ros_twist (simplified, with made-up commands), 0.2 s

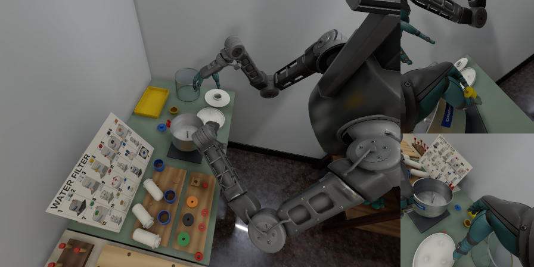R 508 -172 1033, 0 0 -100, 94 35 0, 96, tips 15 -12 123, 21 106 124, 4 106 125, -13 107 122. L 439 22 900, -2 -13 -99, 12 98 -13, 13, tips 15 -28 124, 16 -68 125, 6 -43 66, -10 -42 58. Base. Camera 434 517 1638, 8 -56 -82, -98 -19 3

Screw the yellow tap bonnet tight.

right_twist: {linear: {x: 0.000, y: 0.000, z: 0.000}, angular: {x: 0.00, y: 0.00, z: 0.00}}
right_gripper: {position: 0.096}
right_thumb: {thumb_x: 0.000, thumb_y: 0.000, thumb_z: 0.000}
right_index: {index_x: 0.000, index_y: 0.000, index_z: 0.000}
right_middle: {middle_x: 0.000, middle_y: 0.000, middle_z: 0.000}
right_ring: {ring_x: 0.000, ring_y: 0.000, ring_z: 0.000}
left_twist: {linear: {x: 0.002, y: -0.005, z: 0.003}, angular: {x: -0.01, y: 0.00, z: -1.98}}
left_gripper: {position: 0.000}
left_thumb: {thumb_x: 0.000, thumb_y: 0.000, thumb_z: 0.000}
left_index: {index_x: 0.000, index_y: 0.000, index_z: 0.000}
left_middle: {middle_x: 0.000, middle_y: 0.000, middle_z: -0.007}
left_ring: {ring_x: 0.000, ring_y: -0.001, ring_z: -0.007}
cmd_vel: {linear: {x: 0.000, y: 0.000}, angular: {z: 0.00}}
